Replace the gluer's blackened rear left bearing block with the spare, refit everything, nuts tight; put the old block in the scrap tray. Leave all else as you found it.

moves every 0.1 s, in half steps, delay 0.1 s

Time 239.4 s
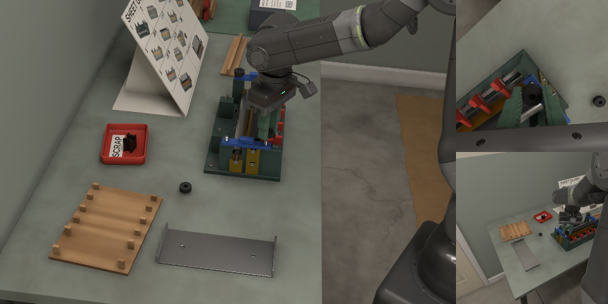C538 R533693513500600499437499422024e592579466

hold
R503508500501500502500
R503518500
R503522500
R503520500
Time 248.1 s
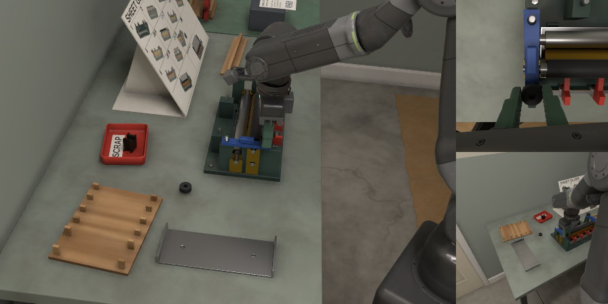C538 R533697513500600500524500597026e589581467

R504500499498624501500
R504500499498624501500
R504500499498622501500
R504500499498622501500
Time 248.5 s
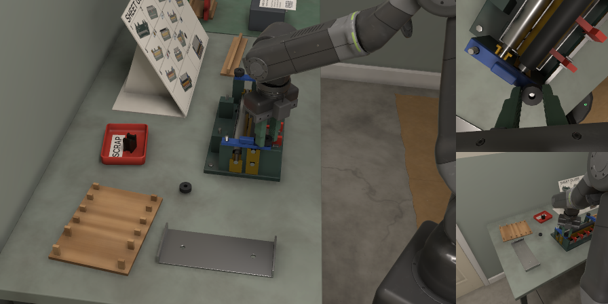C538 R533697513500600501591500541026e589581467

R503500500498622501500
R503500500500622503500
R503500500500622503500
R503500500500622503500
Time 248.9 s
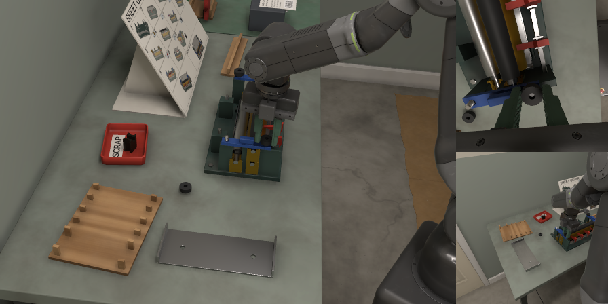C538 R533698513501600501589500455026e589581467

R503500500500622503500
R503500500500622503500
R503500500500622503500
R503500500500614503510
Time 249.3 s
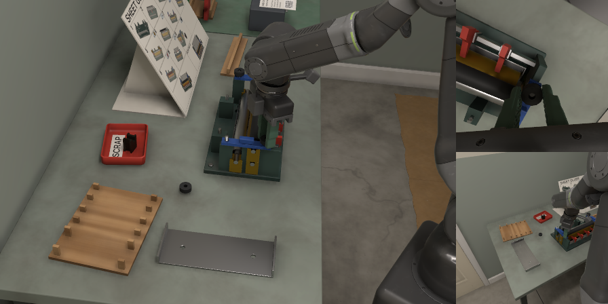C538 R533698513500600500520500402026e589581467

R503500500501572502504
R503498500501520502500
R503498500500456500500
R503498500500406500500
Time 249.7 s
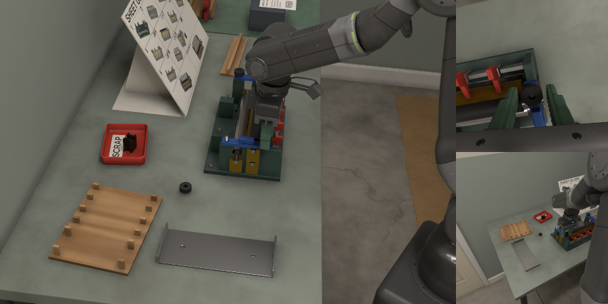C538 R533697513500600500491500400036e589581467

R503500500500382500500
R503500500501378502500
R503500500501378502500
R503498500502378499500
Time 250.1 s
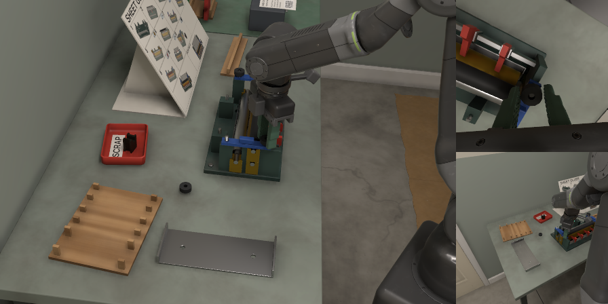C538 R533698513499600500562501422030e589580467

R503498500502378499500
R503498500500376500500
R503498500500378500500
R501500502500378500500
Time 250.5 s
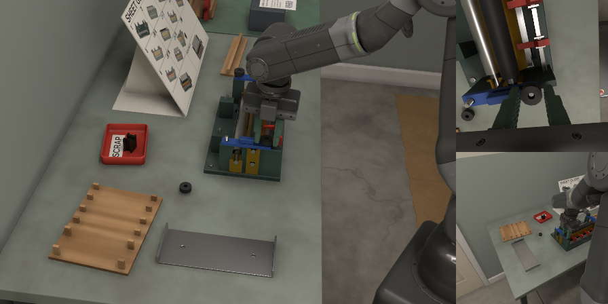C538 R533698513499600500600501500030e589580467

R503500500502378499500
R503500500502378499500
R502498499500378500500
R503498500500378500500
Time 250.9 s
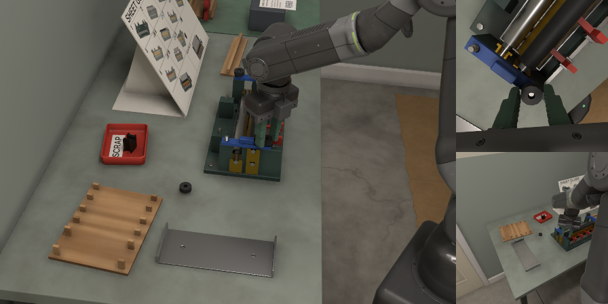C538 R533698513500600500562500578030e589581467

R503498500500378500500
R503500500502378499500
R503500500502378499500
R503500500500378500500
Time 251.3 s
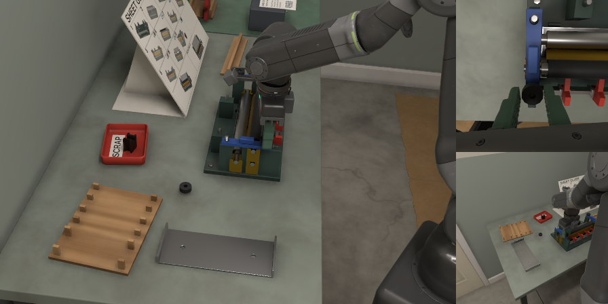C538 R533698513500600500478500597030e589581467

R503498500500378500500
R503498500501378502500
R503498500501378502500
R503500500500378500500
